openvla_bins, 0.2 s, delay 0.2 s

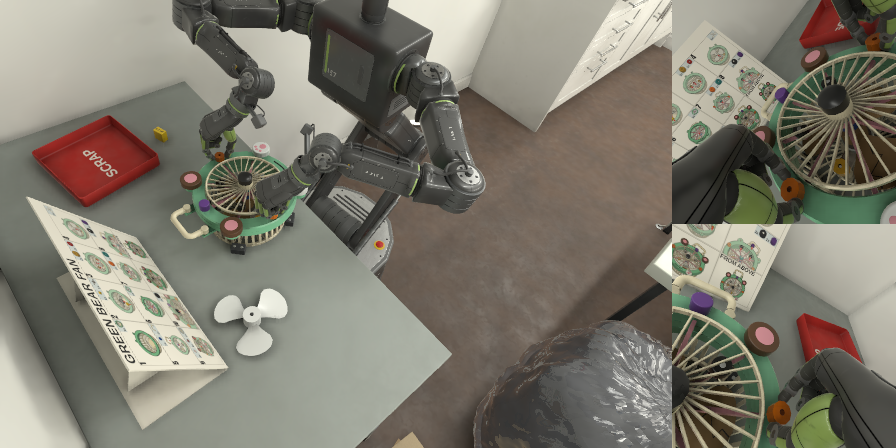R -299 -177 1135, -12 59 80, -94 20 -29, 11, tips 14 29 125, 15 66 126, 6 43 74, -10 40 66, -21 39 59. L -151 -32 1044, -12 60 79, 97 -9 22, 11, tips 16 -28 125, 15 -64 126, 7 -44 74, -10 -40 66, -21 -39 59. Base. Camera 962, 12 -60 -79

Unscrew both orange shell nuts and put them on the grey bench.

127 128 128 136 84 68 0 128 129 128 129 126 128 128 128 127 128 128 128 129 127 127 127 128 128 138 84 70 0 128 128 128 128 129 128 128 128 128 128 128 127 129 128 127 128 128 128
